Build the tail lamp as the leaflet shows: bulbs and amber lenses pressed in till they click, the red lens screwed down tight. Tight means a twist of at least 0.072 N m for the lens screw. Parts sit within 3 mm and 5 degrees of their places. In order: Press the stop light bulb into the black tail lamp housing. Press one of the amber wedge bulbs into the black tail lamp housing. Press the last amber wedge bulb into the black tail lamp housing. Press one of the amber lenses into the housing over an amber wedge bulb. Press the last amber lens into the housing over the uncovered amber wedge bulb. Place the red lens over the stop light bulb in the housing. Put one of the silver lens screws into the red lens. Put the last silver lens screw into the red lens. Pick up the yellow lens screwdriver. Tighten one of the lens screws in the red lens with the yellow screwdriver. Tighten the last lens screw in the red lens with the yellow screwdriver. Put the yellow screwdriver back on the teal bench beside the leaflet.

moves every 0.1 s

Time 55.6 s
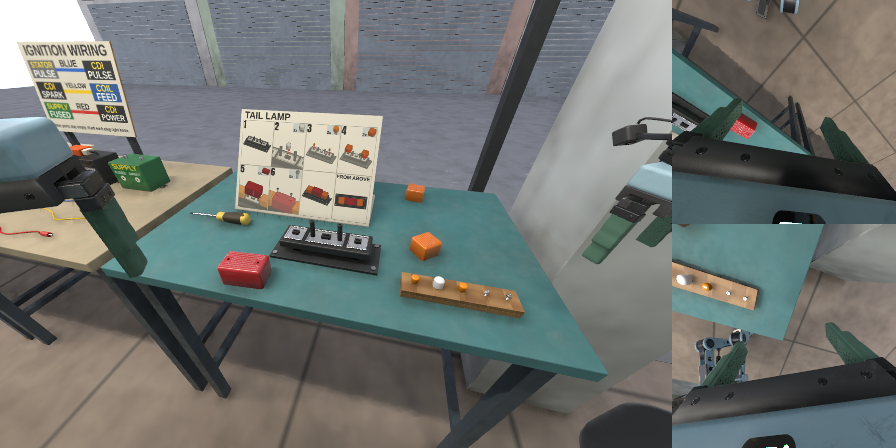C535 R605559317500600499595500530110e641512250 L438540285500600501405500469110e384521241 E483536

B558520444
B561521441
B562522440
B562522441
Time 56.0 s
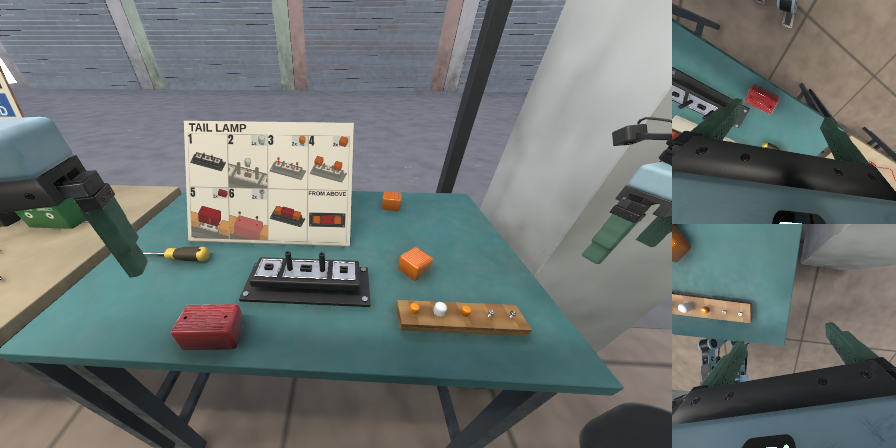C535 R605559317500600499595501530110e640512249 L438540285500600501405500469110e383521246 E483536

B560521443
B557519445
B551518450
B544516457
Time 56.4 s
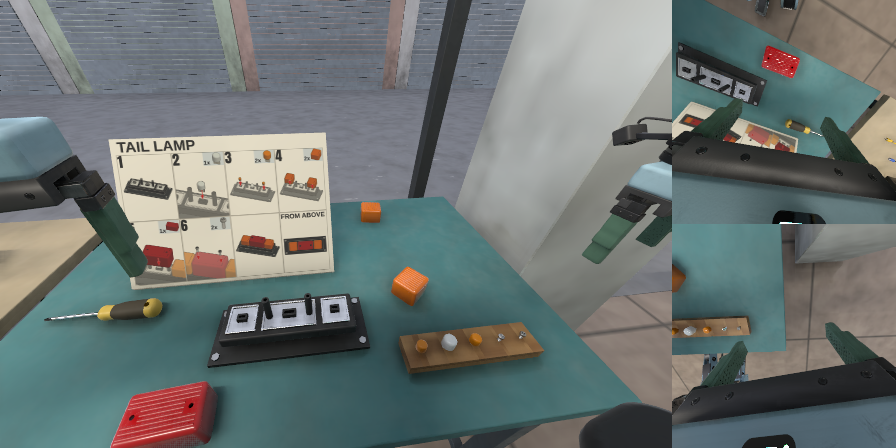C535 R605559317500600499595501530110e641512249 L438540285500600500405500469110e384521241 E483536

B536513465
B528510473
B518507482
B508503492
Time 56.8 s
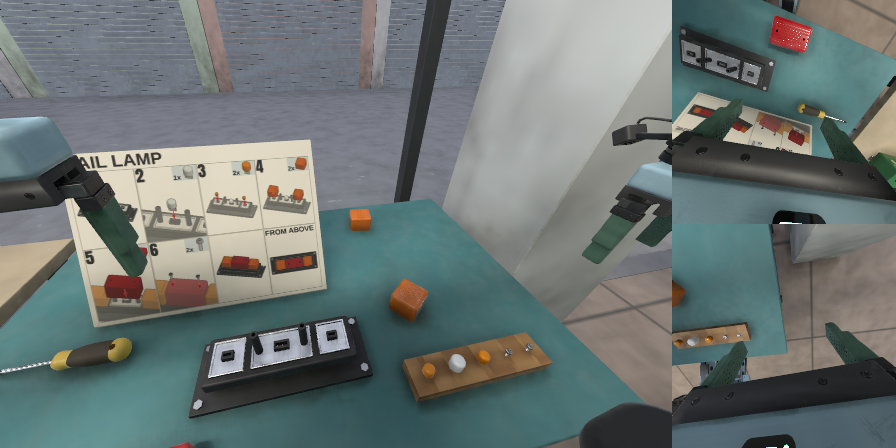C535 R605559317500600499595500530110e641512248 L438540285500600500405500469110e383521245 E483536

hold
hold
hold
hold
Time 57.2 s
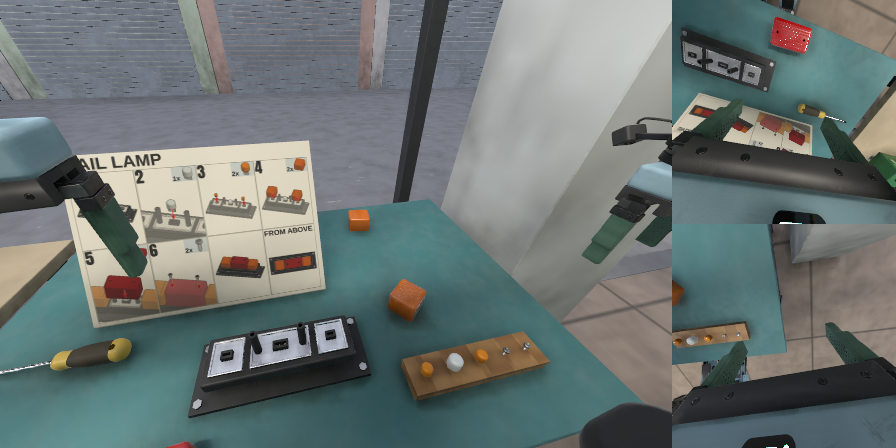C535 R605559317500600499595500530110e640512249 L438540285500600501405500469110e382521246 E483536

hold
hold
hold
E506504
E526520
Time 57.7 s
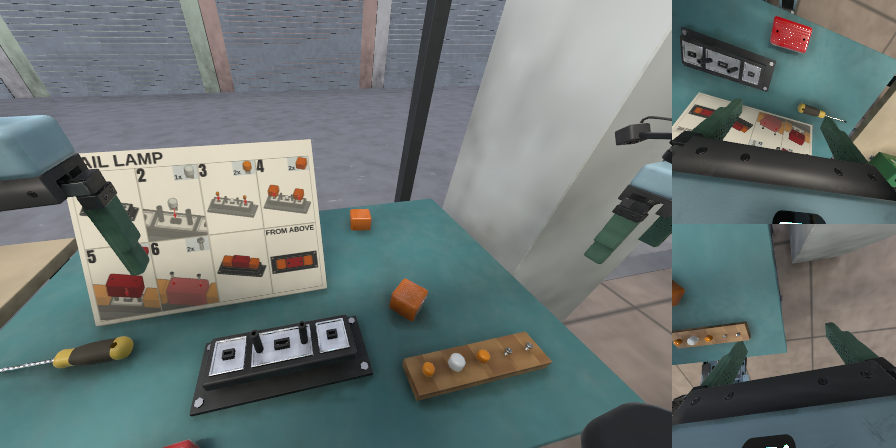C536 R606559316500600499596500529110e640512247 L438540286500600501405500470110e383520247 E483536

E554541
E575557
E575557
E553541
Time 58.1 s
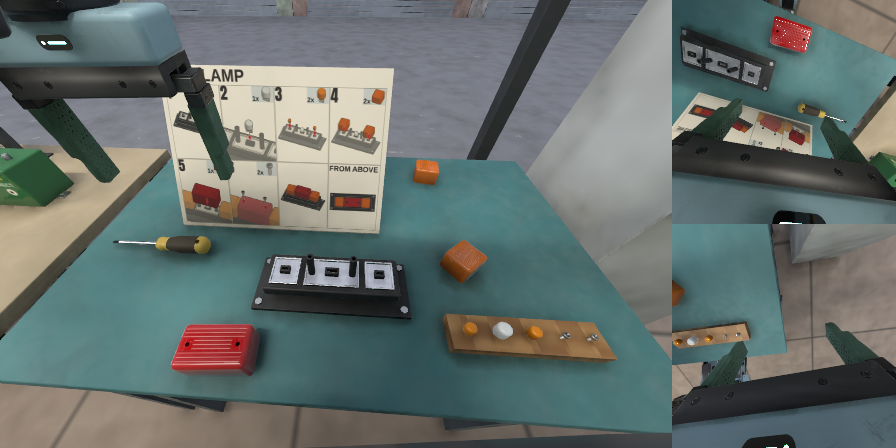C547 R625555289500600499600500504110e641508214 L455536302500600501400500495110e391516278 E498548

hold
hold
hold
hold
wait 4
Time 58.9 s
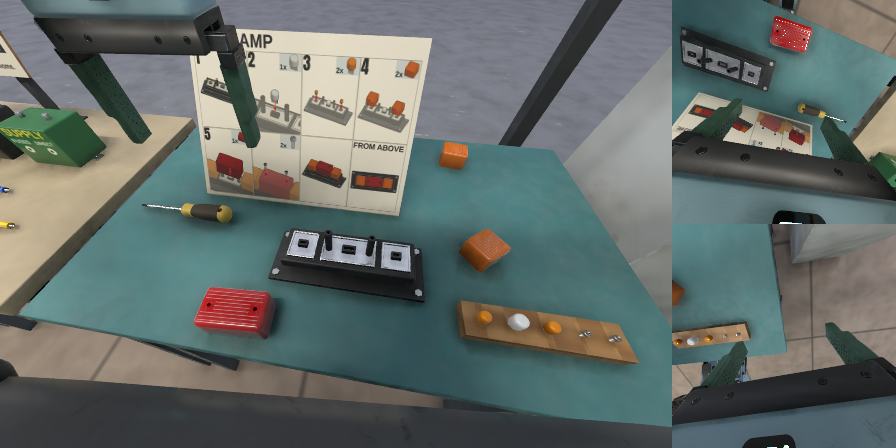C551 R630553278500600499600500494110e638507202 L462534307500600501400500505110e396515290 E504552

R499502500500499501500
R497505499500498502500
R496508499500498502500e504510498
R494509499501497503500e505514498
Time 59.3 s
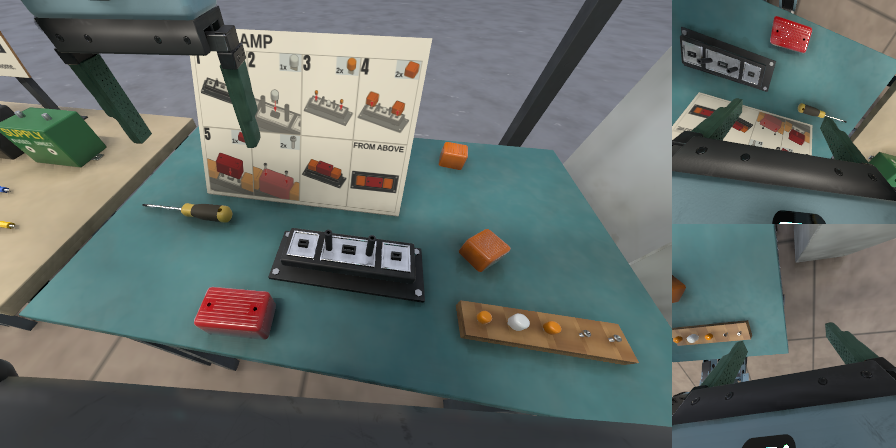C551 R628556277497600499600503497110e639509201 L462534307500600501400500505110e396515290 E504552

R492511499501495504500e505515498
R490514499501494505500e505517500
R487515500501493505500e506520501
R483516502501492506500e507523504
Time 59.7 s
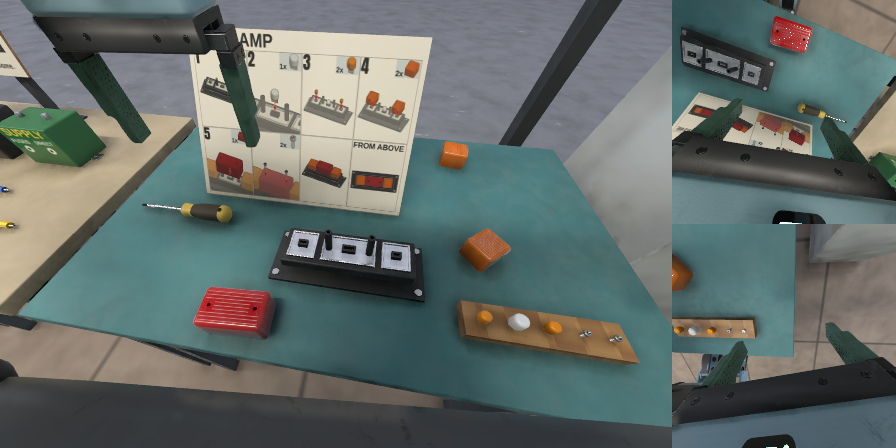C551 R624561277490600501599510506110e642516201 L462534307500600501400500505110e396515290 E504552

R479516503501490506500e507524506
R476516504502488506500e506524508
R473515505502486506500e505522512
R470514506502485505500e505523515
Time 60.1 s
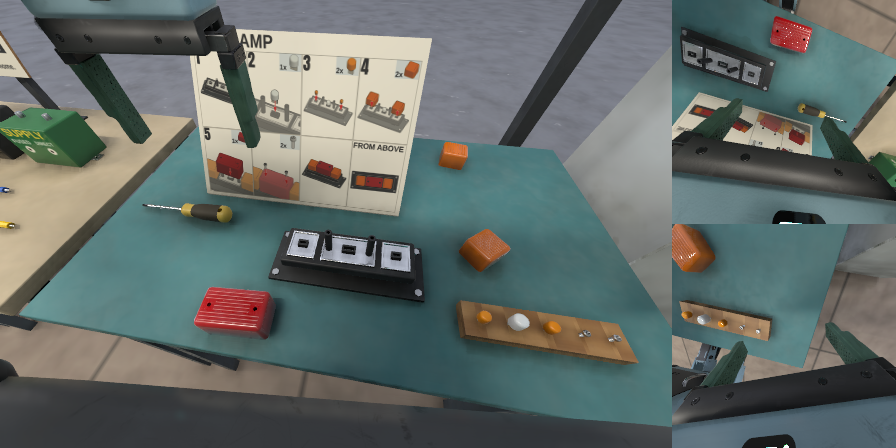C551 R612569279480598500594519527110e644527205 L462534307500600501400500505110e396515290 E504552

R467513507503484505500e504523519
R464510507503483504500e503520522
R463508506503481503500
R462506505503480502500
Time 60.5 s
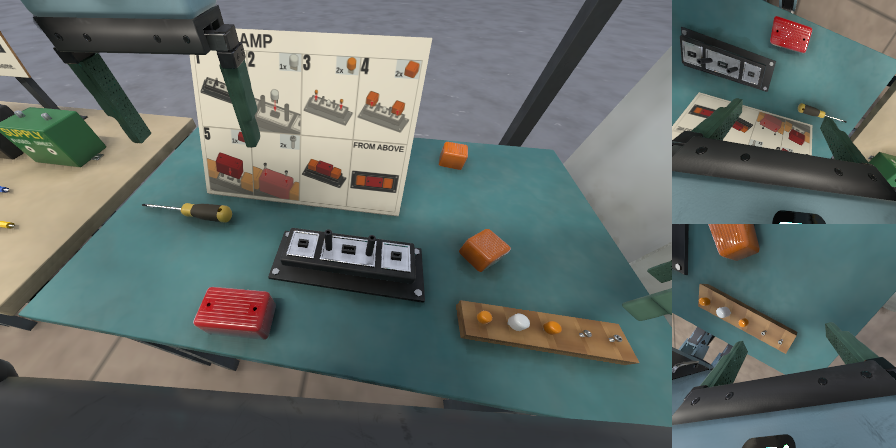C551 R596573282475597498582522552110e645536215 L462534307500600501400500505110e396515290 E504552

R462504504504480501500e499510528 Le500500499
R464502503504480500500e498502529
R463500501504478499500e496499532
R466500499504479497500e495497531
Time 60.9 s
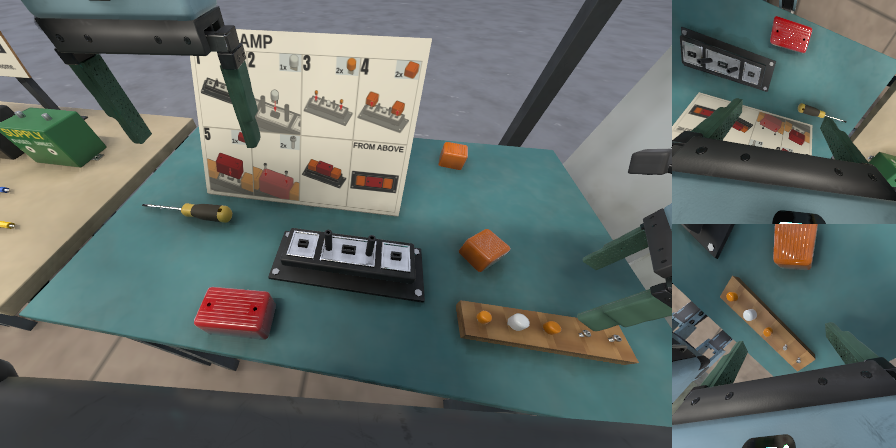C551 R582574283476597496565519574110e644539228 L462534307500600501400500505110e396515290 E504552

R472499498504481496500e494495528
R475498497504482496500e493491526
R478499496503483495500e493489523 Le499499499
R482499495503484494500e493488522
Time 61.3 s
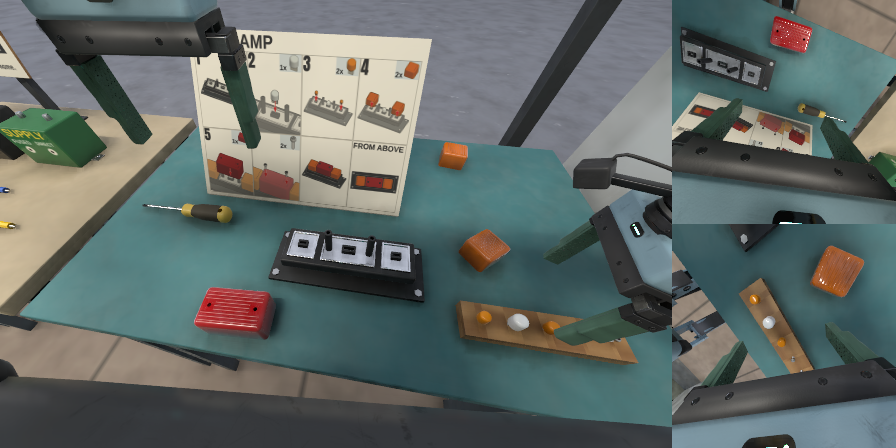C551 R570574281484599496543510590110e641535240 L462534307500600501400500505110e396515290 E504552

R485499495503485494500e492487519 Le501499500
R488499496503487495500e493487515
R491499495502489495500e494487512
R494499496502491495500e493488511
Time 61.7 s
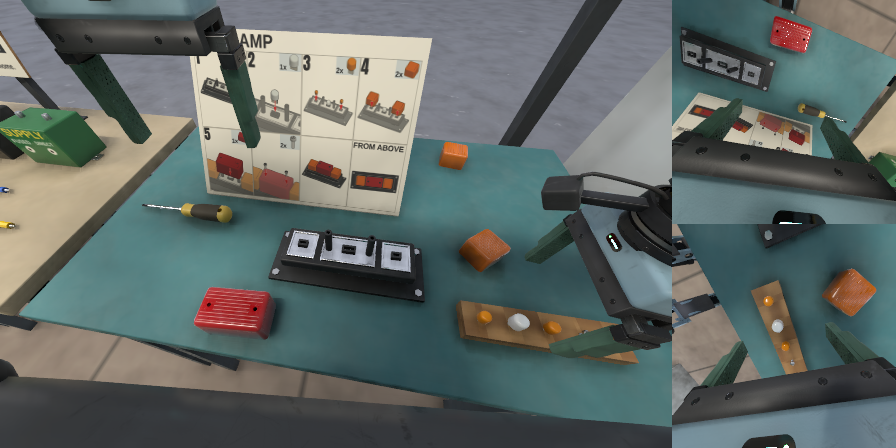C551 R565573279495600499522503597110e638529247 L462534307500600501400500505110e396515289 E504552

R496500497501492495500e494488509
R497500498501494496500
R498499498501496498500
hold
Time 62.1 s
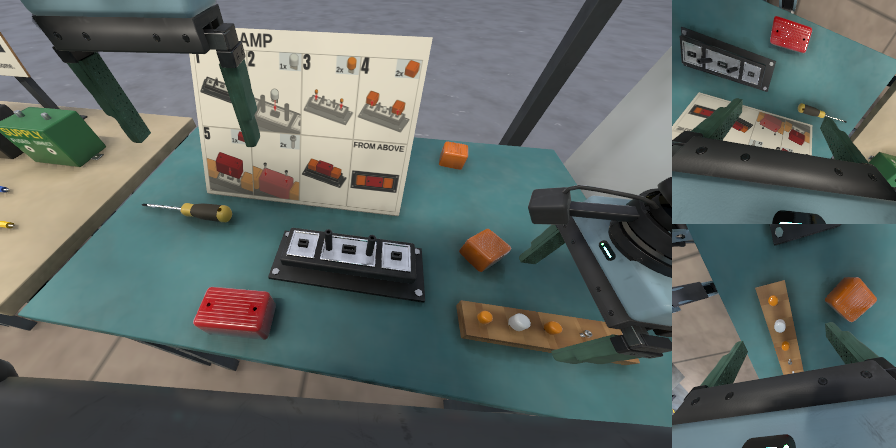C551 R564572278500600500515500599110e636525250 L462534307500600501400500505110e396514289 E504552

R500500499500499499500
hold
R500500500500500500500
hold
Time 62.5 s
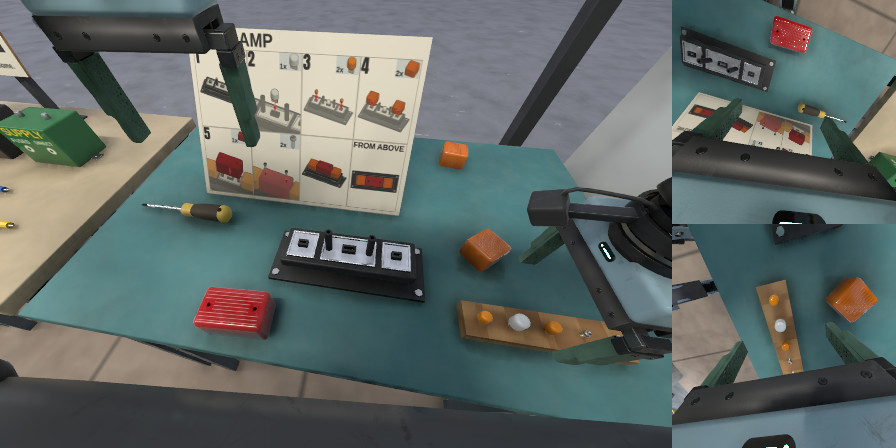C551 R564572277500600500514500599110e636525250 L462534307500600501400500505110e396514289 E504552

R500501500500500500460 L500500500500499500500
R500507500500500500460 L496501499500492500500e494493494
R500514500500500500460 L492502498500483500500e487483486
R499517500500500500460 L488502497500473500500e482475478
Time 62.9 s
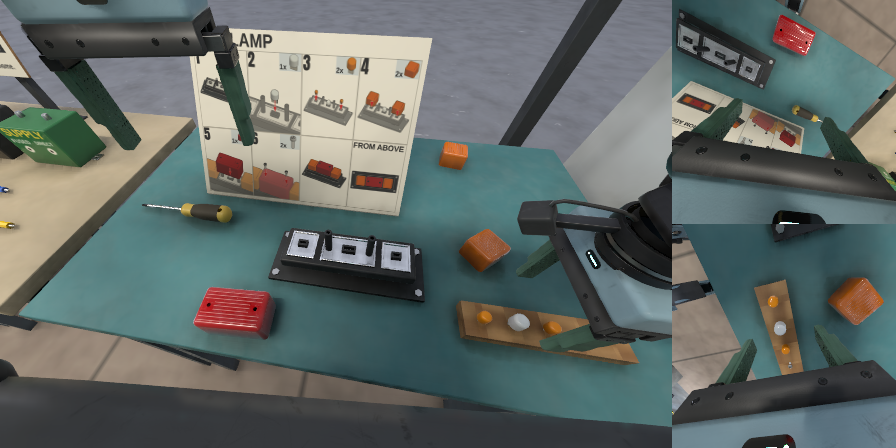C551 R564576277500600500514500599082e636527250 L460535307500600501400500492110e393511286 E504552

R500516500500500500460 L484502496500466500500e481479477
R500510500500500500467 L483502496500463500500e483491483
L483503496500462500500e485498487
L483503497500463500500e485498486
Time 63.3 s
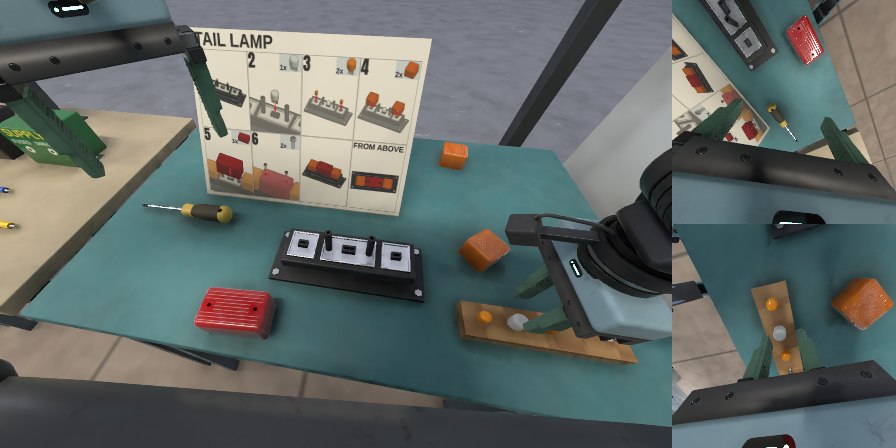C551 R563580278500600500514500599034e636529251 L452536305500600500424500435110e386506278 E504552

L483503496500463500500e486503489
L484503496500463500500
L484503496500463500500
L486502497500469500500
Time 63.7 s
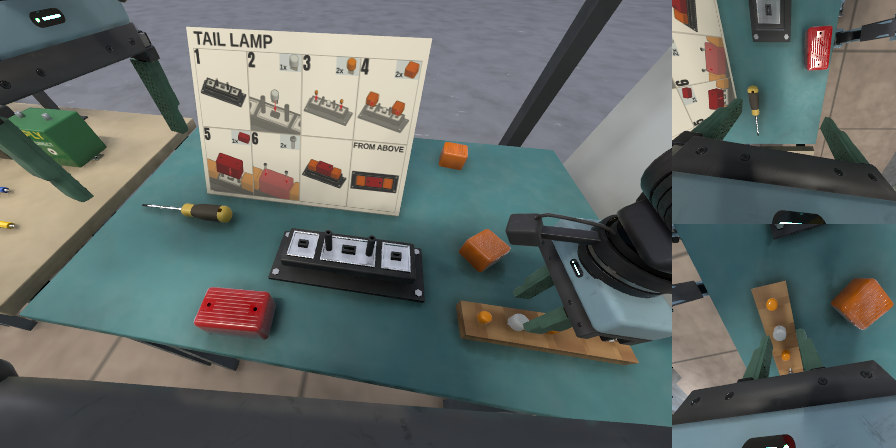C551 R564580278500600500514500599034e636529251 L445537303500600500470500405110e380507273 E504552

L489502498500476500500
L494501499500486500500
hold
hold
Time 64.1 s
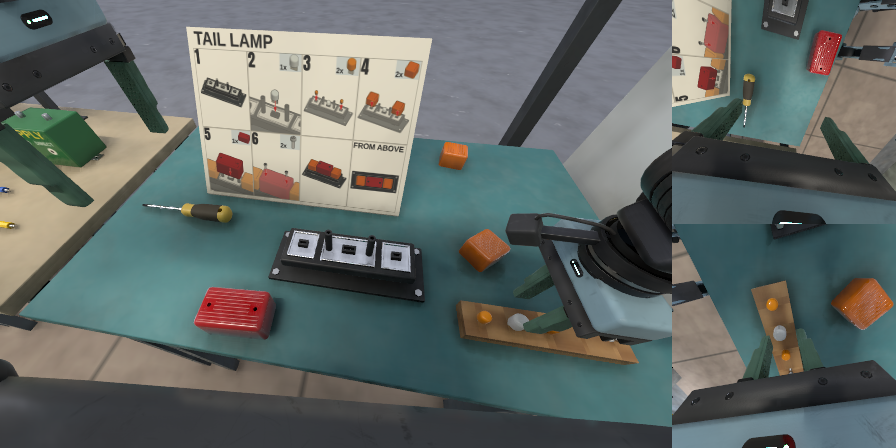C551 R564580278500600500514500599034e636529251 L443538302500600500487500401110e378508271 E504552

hold
R500500503 B498500500
R500500506 B494500500
R501500508 L500500499 B491500500
R501499509 B489500500
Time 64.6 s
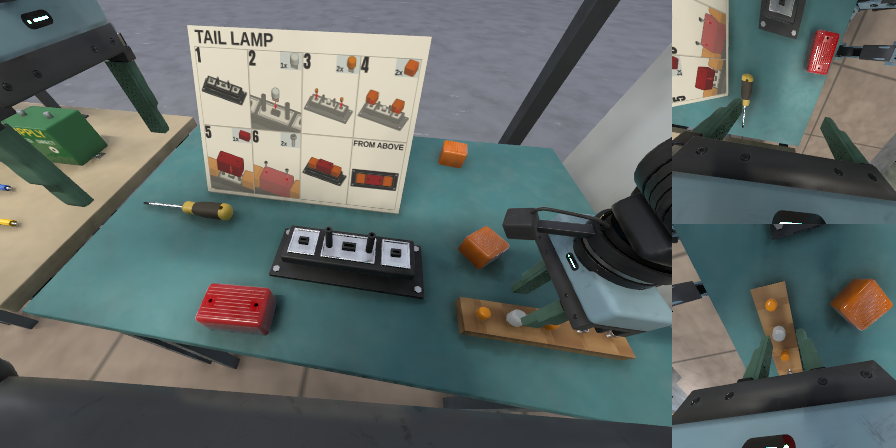C551 R564580280500600500514500599034e635529251 L443538302500600500486500401110e378508271 E504552

R501500510 B489500500
R500500509 B491500500
R500500505 B495500500
R500500503
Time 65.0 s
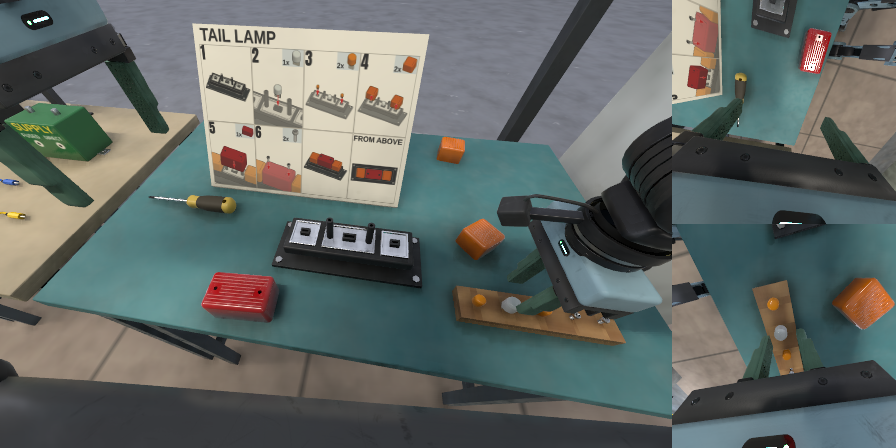C551 R564580283500600500514500599034e635529253 L443538302500600501486501401110e378508271 E504552

hold
hold
hold
hold
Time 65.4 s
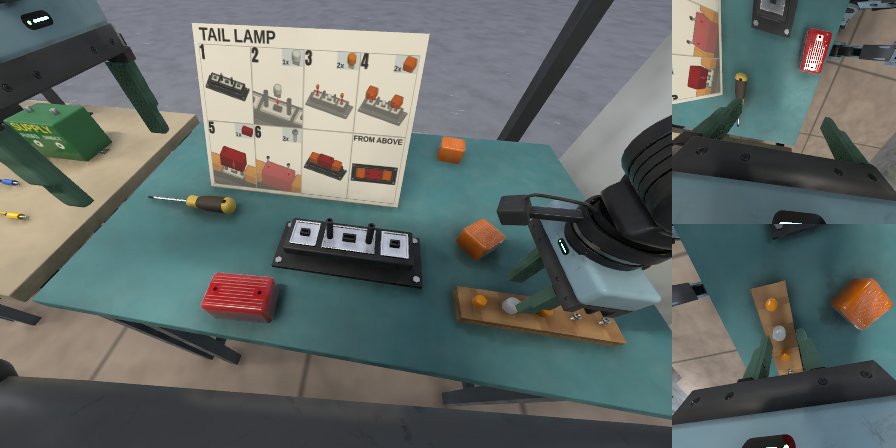C551 R564580284500600500514500599034e635529253 L443538302500600500486500401110e378508271 E504552

R501508496
R501514494
R501511495500501500500
R500505498500501500497
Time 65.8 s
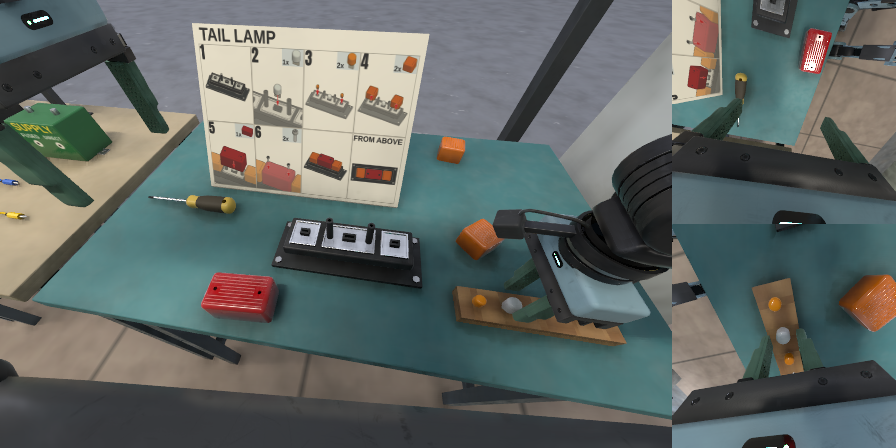C551 R564584282500600500515500599034e635531252 L443538302500600500486500401110e378508271 E504552

R500508500500500500507
R500513500
R500509500
R500503500
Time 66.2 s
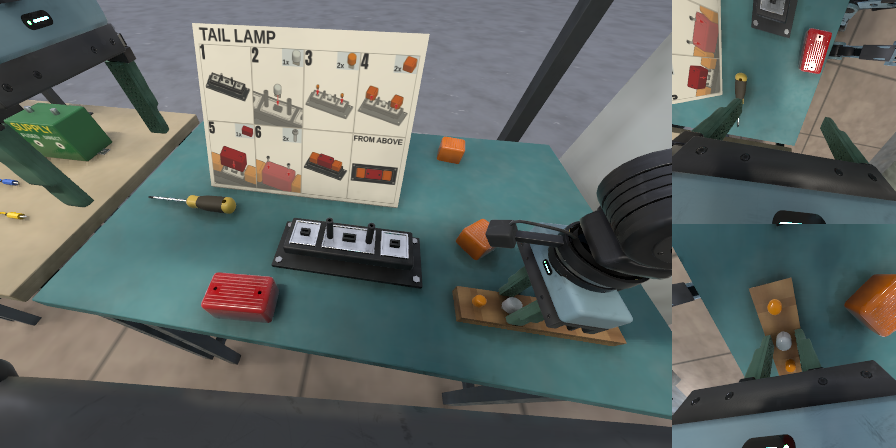C551 R564588282500600500515500599031e635533252 L443538302500600500486500401110e378508271 E504552

hold
R500500500500500500496
hold
hold
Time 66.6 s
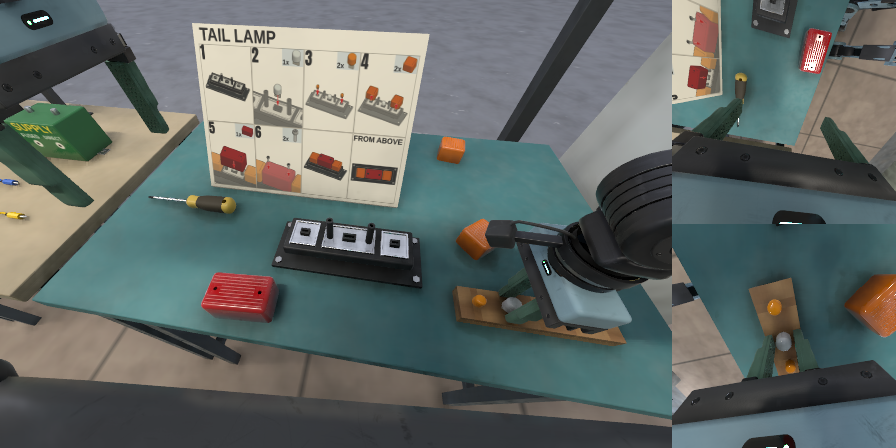C551 R564588282500600500515500599027e635533252 L443538302500600500486500401110e378508271 E504552

hold
R500500500500500500488
hold
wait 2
R501501500500500500495
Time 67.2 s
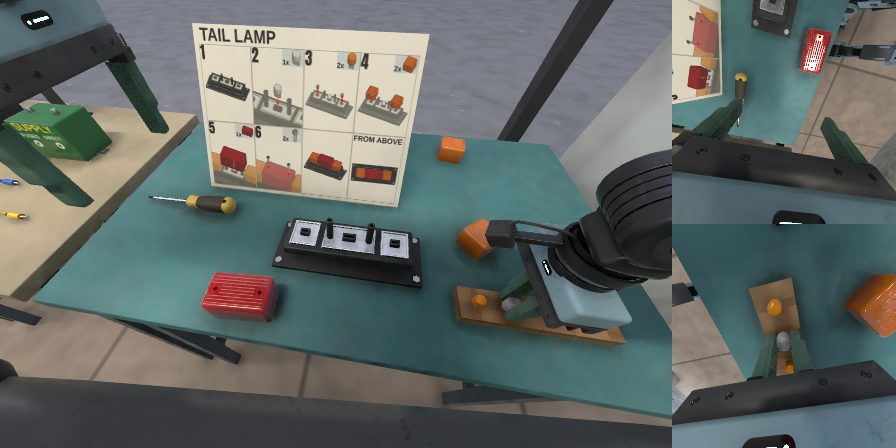C551 R564588282500600500515500599019e636533252 L443538302500600500486500401110e378508271 E504552

hold
hold
hold
R500495500
R500489500
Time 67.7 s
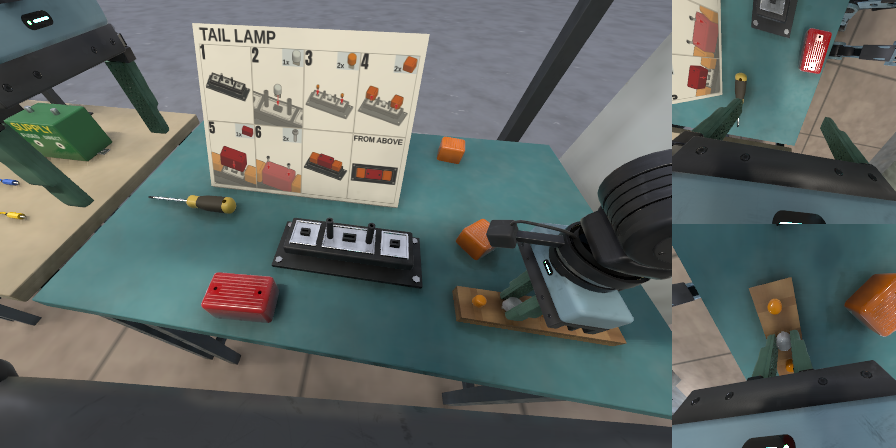C551 R564587282500600500515500599019e636532252 L443538302500600500486500401110e378508271 E504552

R500480500
R500471500
R500461500e498481499
R498454501
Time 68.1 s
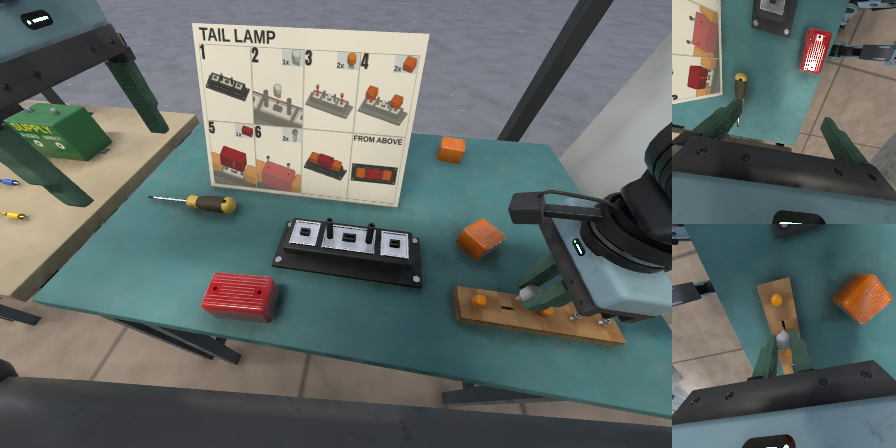C551 R564577282500600500515500599019e635527252 L443538302500600500486500401110e378508271 E504552

R486457506
R472467512
R461483518
R454495522e463484541
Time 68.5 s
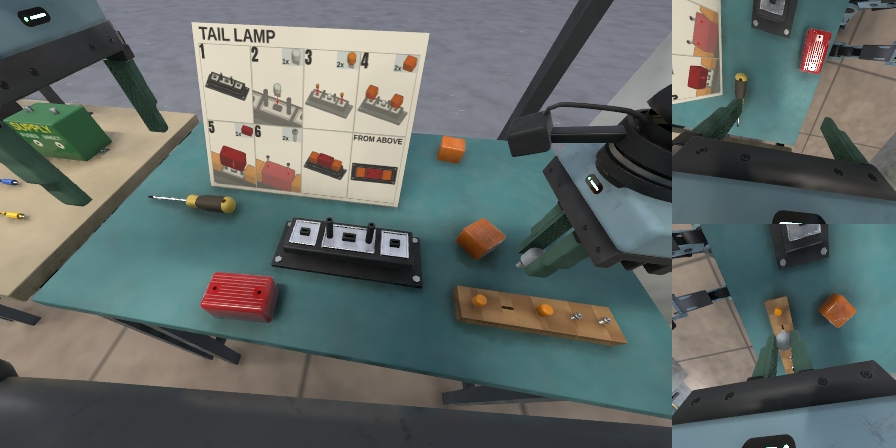C551 R554560287501600500515500599019e626518263 L443537302500600500486500401110e378507271 E504552

R452500523e460487539
R452500523e457491536
R452501523e457494532
R451501523500499501500e456494528
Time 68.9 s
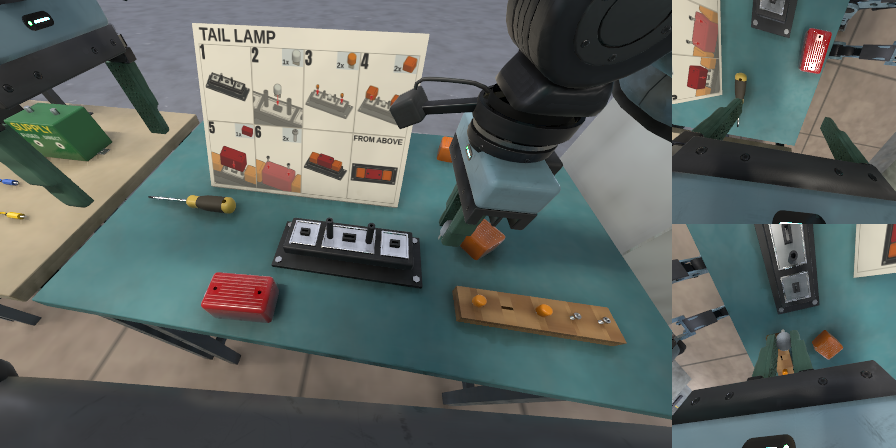C551 R535560295501600500515500599019e607513279 L443538302500600500486500401110e378508271 E504552

R451500523
R452501522
R455505521
R461511519
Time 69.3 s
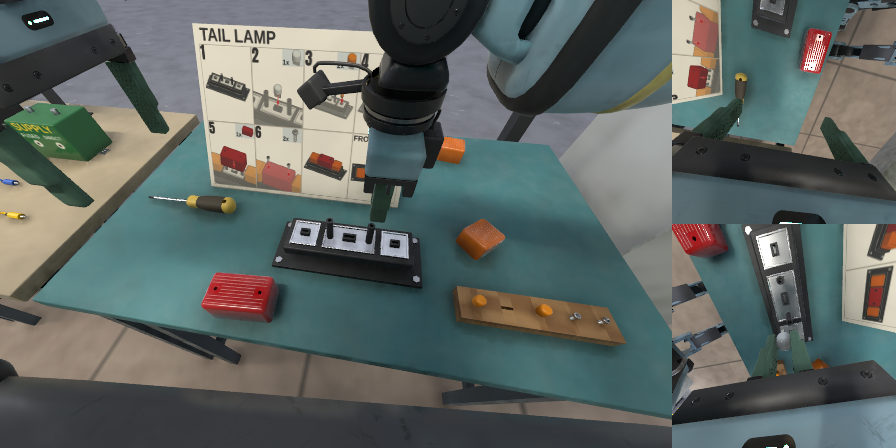C551 R514561305501600499514501599019e586513289 L443538302500600500486500401110e378508271 E504552

R475521513e477508509
R488529507e490512506
R497528503e499513504
R500522500
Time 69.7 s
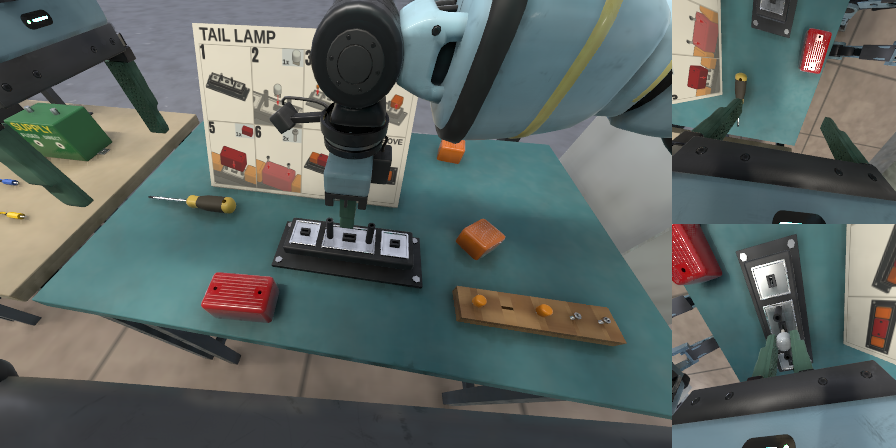C551 R504572310500600500514500599019e579517292 L443538302500600500486500401110e378508271 E504552

R500511500
R500504500
hold
hold
hold
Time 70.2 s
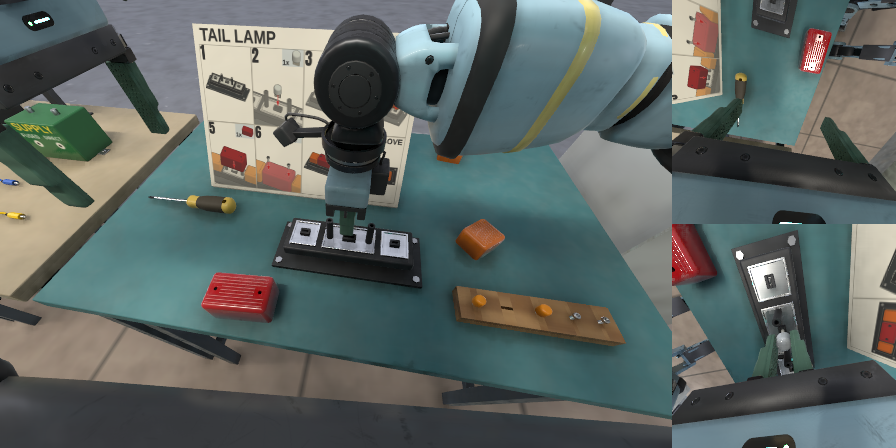C551 R504575309500600500514500599019e580519292 L443538302500600500486500401110e378508271 E504552

hold
hold
R503503499501501500500
R505506498
R503505498
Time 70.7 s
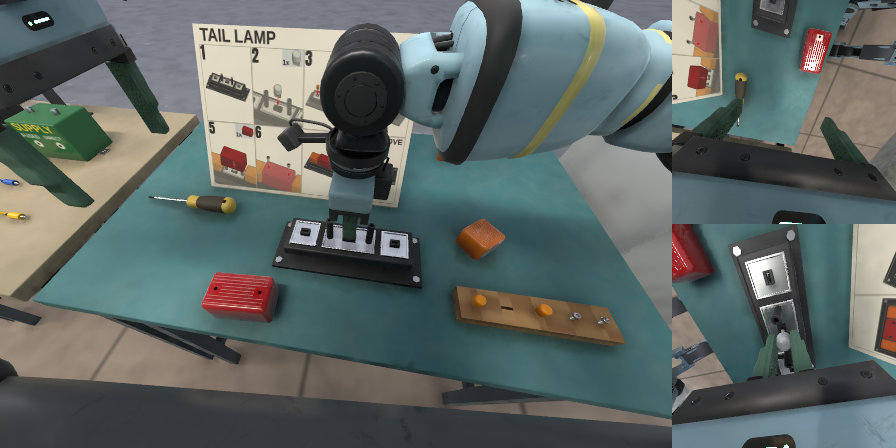C551 R505577309500600501515499599019e581520292 L443538302500600500486500401110e378508271 E504552

R501502499
R500502500
R500504500
R500506500
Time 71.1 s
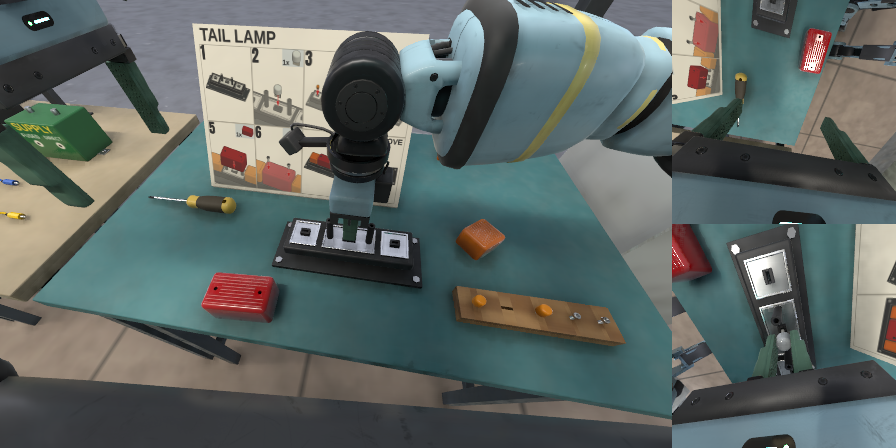C551 R506578309500600501515499599019e581520292 L443538302500600500486500401110e378508271 E504552

R500507500
R500507500
R501506500
R501503500
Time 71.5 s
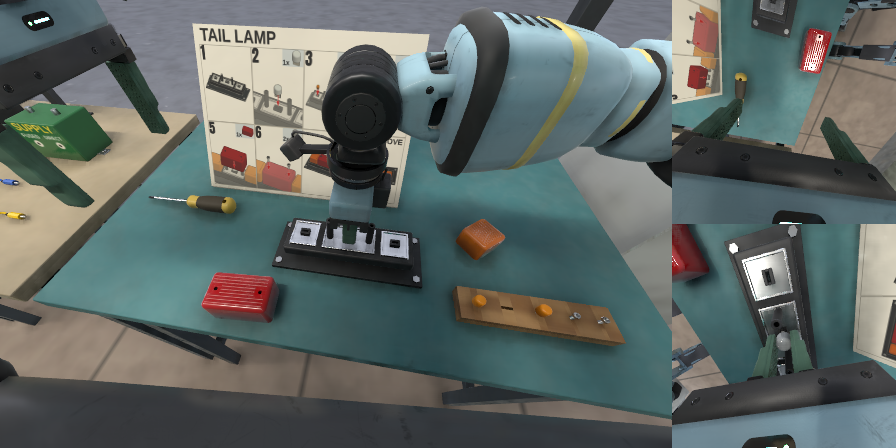C551 R505580309500600501515499599019e581522293 L443538302500600500486500401110e378508271 E504552

R501503501
hold
hold
R501500500
R500499500
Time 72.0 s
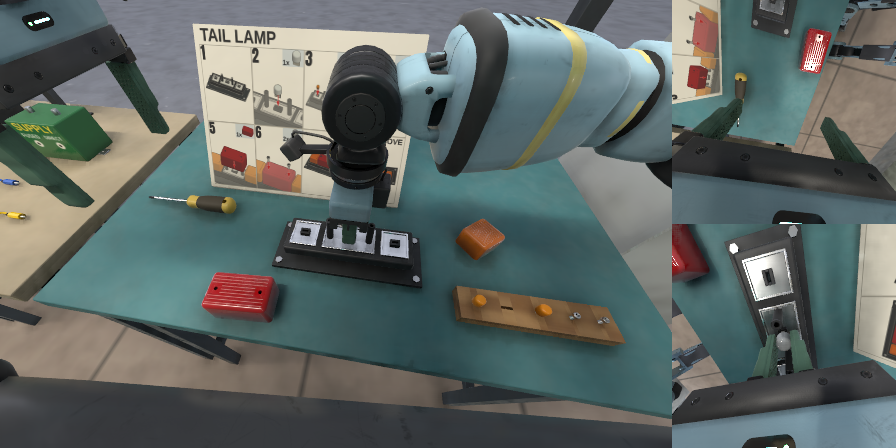C551 R505580309500600501515499599019e581522293 L443538302500600500486500401110e378508271 E504552

R500498500
hold
hold
R500499500501500500514 L493500504
R500497500501500500513 L485500508
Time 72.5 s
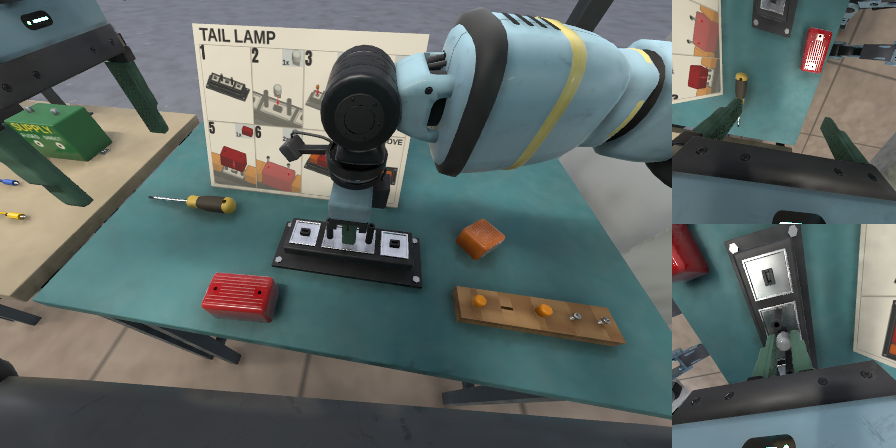C551 R505580309500600501515499599023e581522293 L442538303500600500486501401110e377508271 E504552

R500487500 L476500513
R501475499 L471500516
R506462496e504478493 L474501514
R513458493e511476490 L482500510
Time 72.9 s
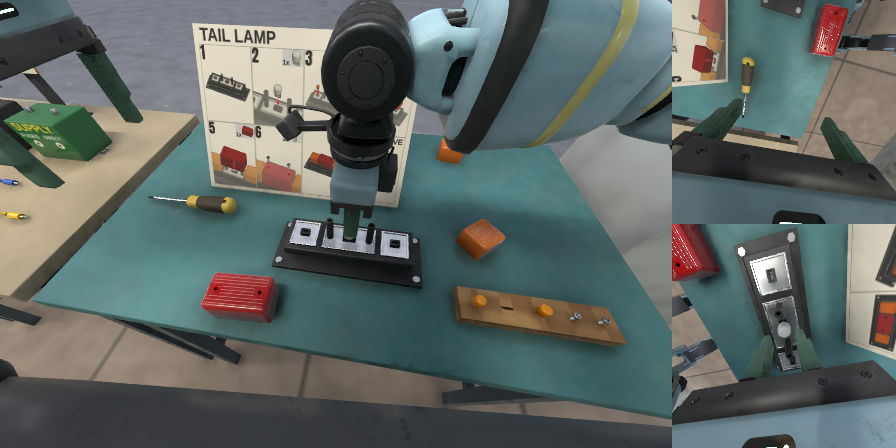C551 R506572308500600502515498599032e582516291 L432538308501600500486500401110e373512268 E504552

R528471485e526485487 L491499505
R541488478499500500500e539495484
R547498475e546501480
R548500475499500500503
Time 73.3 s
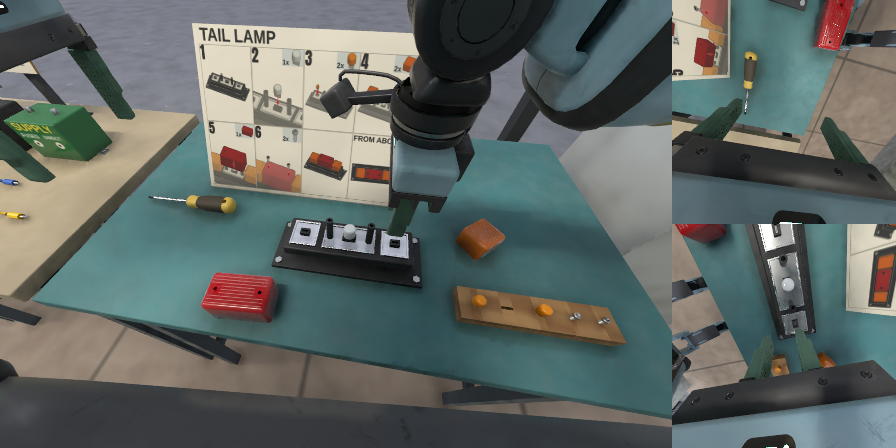C551 R522561300500600501515499599032e598512284 L429538310500600500486500401110e372512267 E504552

R548501475
R548501474499500499496
R548503474e545507465 L500500500
R546506476
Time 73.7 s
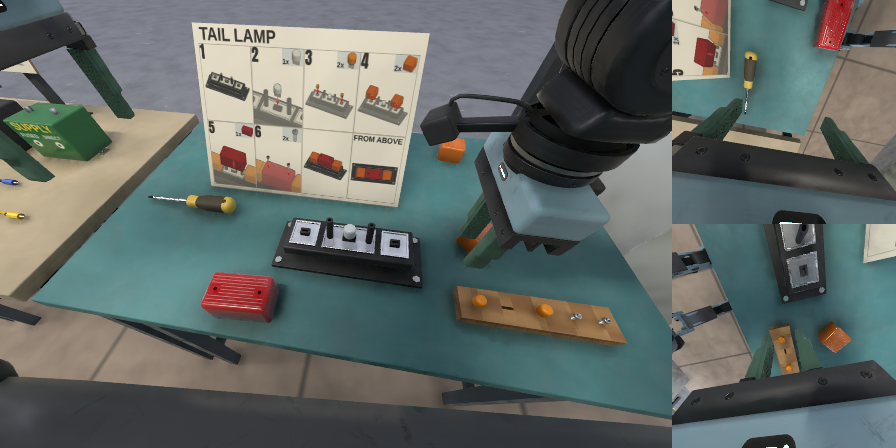C551 R543561289500600501515499599031e618515271 L429538310500600500486500401110e372512267 E504552

R534516482
R519527490
R508533496
R502534499
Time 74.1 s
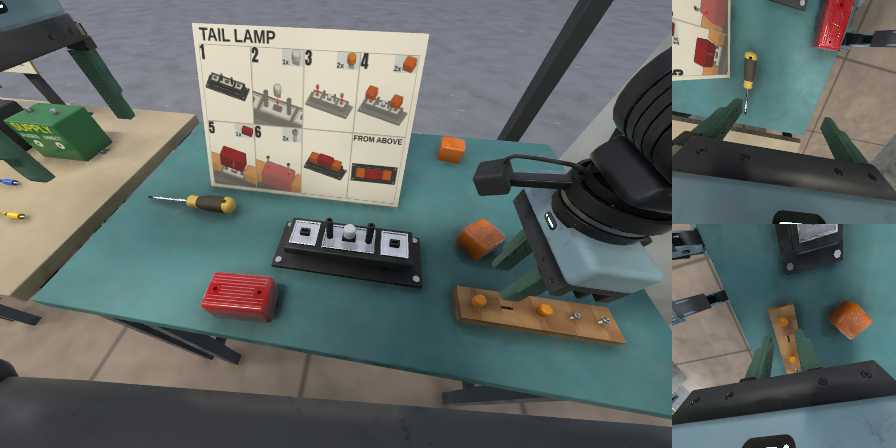C551 R553570284500600500515500599031e627523263 L429538310500600500486500401110e372512267 E504552

R500529500
R500522500e501508501
R500512500
hold
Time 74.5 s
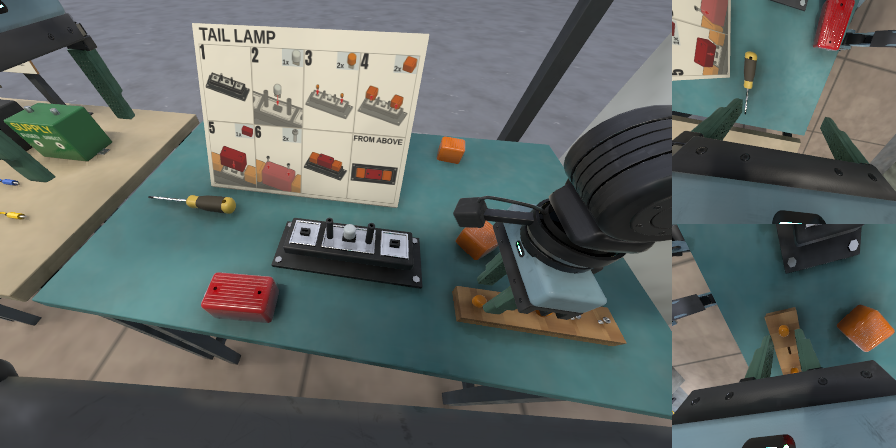C551 R553581283500600500515500599031e628527263 L429538310500600500486500401110e372512267 E504552

hold
hold
hold
R500506500
R500512500500500500496
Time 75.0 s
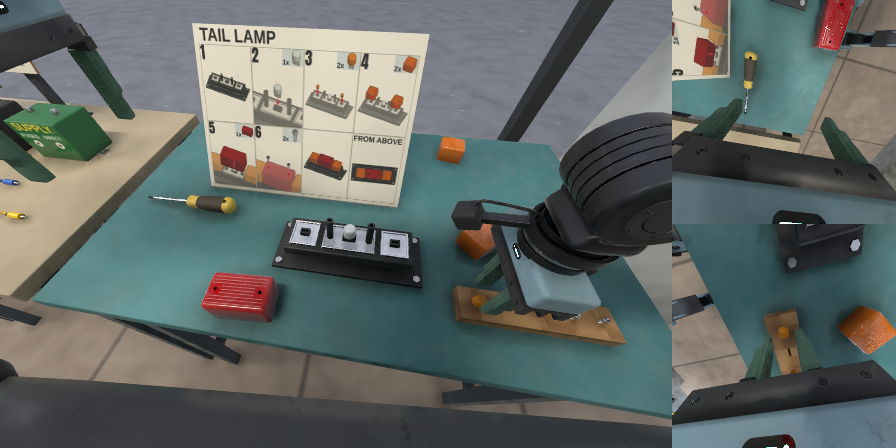C551 R553582283500600500515500599031e628527263 L429538310500600500486500401110e372512267 E504552

R500515500
R500515500
R500510500
hold
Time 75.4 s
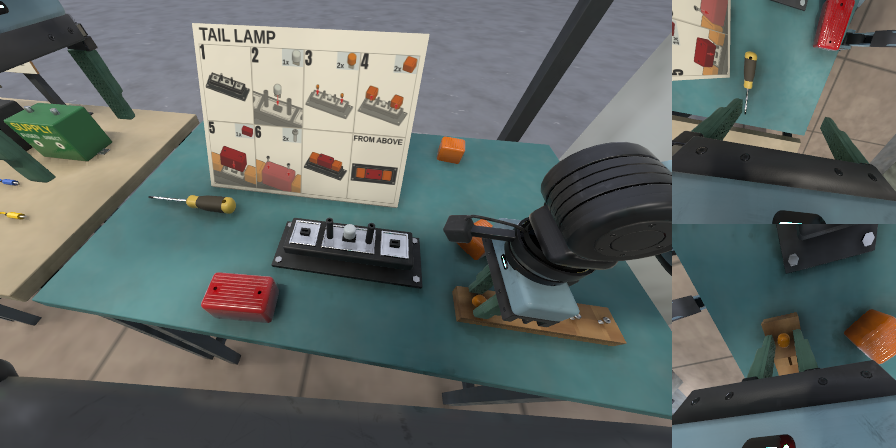C551 R553588283500600500515500599027e628531264 L429538310500600500486500401110e372512267 E504552

hold
R500500500500500500496
hold
R500500500500500500488
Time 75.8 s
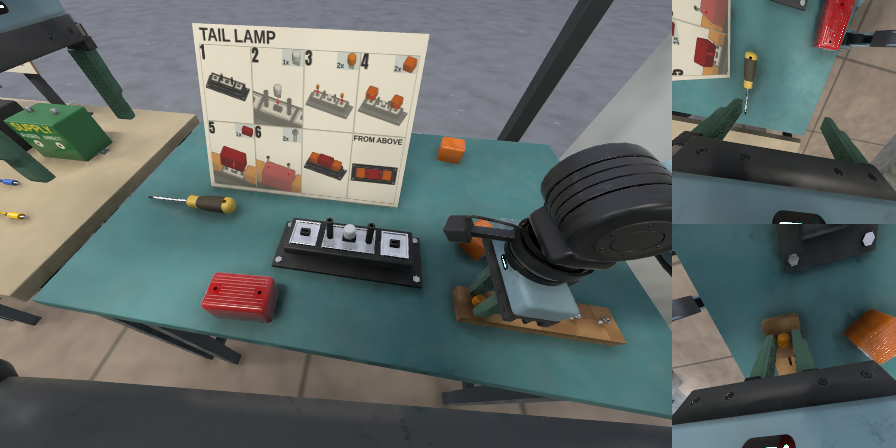C551 R553588283500600500515500599016e628531264 L429538310500600500486500401110e372512267 E504552

hold
hold
hold
R500500500500500500496
R500500500500500500505
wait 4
R500495500
R500489500
